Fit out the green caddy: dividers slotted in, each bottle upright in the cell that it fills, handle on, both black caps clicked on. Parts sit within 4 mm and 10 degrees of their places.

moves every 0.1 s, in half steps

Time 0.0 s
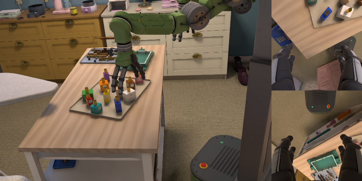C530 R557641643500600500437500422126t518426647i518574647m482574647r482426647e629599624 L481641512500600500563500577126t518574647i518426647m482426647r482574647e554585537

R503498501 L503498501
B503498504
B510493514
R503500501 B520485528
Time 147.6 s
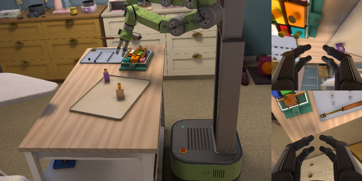C530 R482642747500600499411501546014t518485646i518515647m482515646r482485646e543601705 L462662648461592504489500401031t518523646i518477646m482477646r482523646e546612598

L455502415500538496500
L463504408497540495500
L470504404497540495500
L479504399497538495500
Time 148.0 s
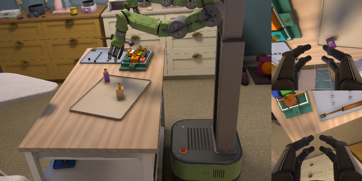C530 R482642746500600500411500546014t518485646i518515647m482515646r482485646e543601705 L455663630467594514462501407031t518524646i518477646m482477646r482523646e546613592

L488504396498538497500
L498502393495538496500
L507504389495538496500
L514502388495538496500
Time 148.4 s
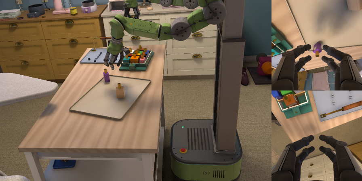C530 R482642746500600499411500546014t518485646i518515647m482515646r482485646e543601705 L455664608475595520439501421031t518524646i518477646m482477646r482523646e547613587

L519504389495536496500
L522504390494536497500
L522506395494534497500
L520506403495532496500
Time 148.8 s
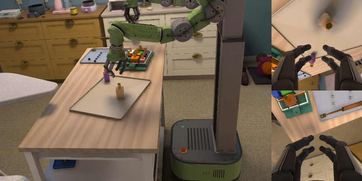C530 R482642746500600500411500546014t518485646i518515647m482515646r482485646e543601705 L459665586482596522421500438031t518524646i518477646m482477646r482523646e547613583

L516510417496528498500
L514514432496522498500
L509510460497512499500
L505502485497504499500
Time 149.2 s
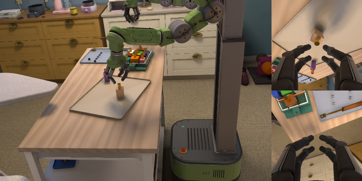C530 R482642746500600500411500546014t518485646i518515647m482515646r482485646e543601705 L461667575487596523414501449031t518524646i518477646m482477646r482523646e544614580

hold
L503498501
hold
hold
L501500502
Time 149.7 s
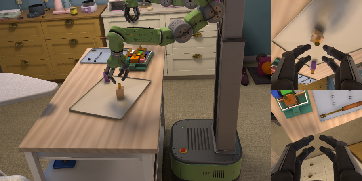C530 R482642746500600500411500546014t518485646i518515647m482515646r482485646e543601705 L462667575487597522414500449031t518524646i518477646m482477646r482523646e544614580

hold
hold
hold
L502512499t500495500i500505500m500505500r500495500
L502526499500498500500t500489500i500510500m500511500r500490500
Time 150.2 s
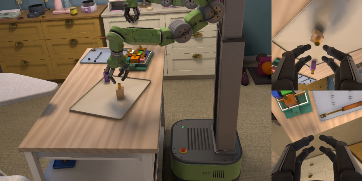C530 R482642746500600500411500546014t518485646i518515647m482515646r482485646e543601705 L462668575487597522414500449029t518523646i518477646m482477646r482522646e544614580

L502534499t500489500i500511500m500511500r500489500
L502532499t500498499i500504499m500504499r500497499
L502520499t500495497i500510496m500509496r500491496
Lt501489495i500518492m500516493r500484493
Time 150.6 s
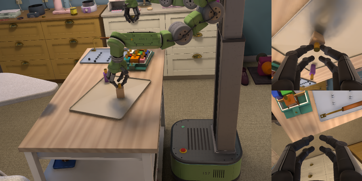C530 R482642746500600500411500546014t518485646i518515647m482515646r482485646e543601705 L462674575487597522414500448014t518515646i518485646m482487645r482513645e545616580

Lt500486494i500520491m500519491r500481491
Lm500513494r500487494
L501494502t500486494i500520491m500513494r500487494
L502470511
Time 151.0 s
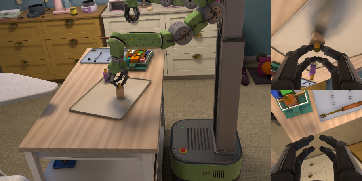C530 R482642746500600500411500546014t518485646i518515647m482515646r482485646e543601705 L462674575487597522414500448011t518514645i518487645m482494643r482506642e545616580

L502446527
L500450556500504500500
L498468580500506500500
L498480600500506500500
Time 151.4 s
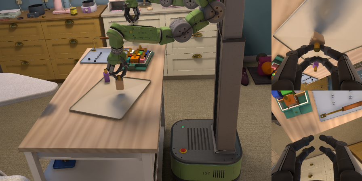C530 R482642746500600500411500546014t518485646i518515647m482515646r482485646e543601705 L461666585487597522413500450011t518513645i518487645m482494643r482505643e545613582

L500480611501506502500
L503480616502506499500
L503480616502506499500
L503478616503508501500
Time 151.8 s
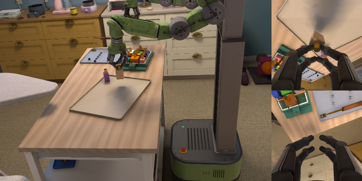C530 R482642746500600500411500546014t518485646i518515647m482515646r482485646e543601705 L461662609488597522411500454011t518513645i518487645m482494643r482505643e544612587

L504480615503508501500
L504478615502506499500
L507480616502506499500
L511480614501508502500
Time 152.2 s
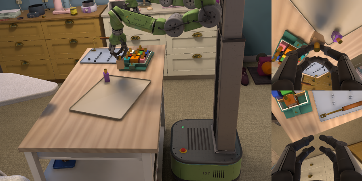C530 R482642746500600500411500546014t518485646i518515647m482515646r482485646e543601705 L461658633489597523409500458011t518513645i518487645m482494643r482505643e540609593

L512478613501508502500
L515476614502506499500
L518476614502506499500
L522478614503508501500
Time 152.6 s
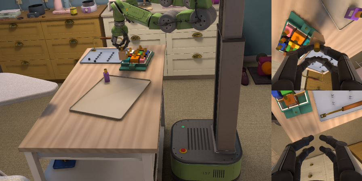C530 R482642746500600500411500546014t518485646i518515647m482515646r482485646e543601705 L463654654490597523408500462011t518513645i518487645m482494643r482505643e534606602

L526478612503508501500
L531478609502508499500
L535476609500508500500
L537476608501508502500
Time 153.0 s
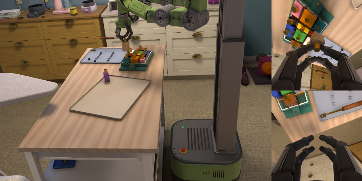C530 R482642747500600500411500546014t518485646i518515647m482515646r482485646e543601705 L468650677492597524406500467011t518513645i518487645m482494643r482505643e531602613

L539478607503506501500
L538482605503506501500
L535492596502506499500
L523522560
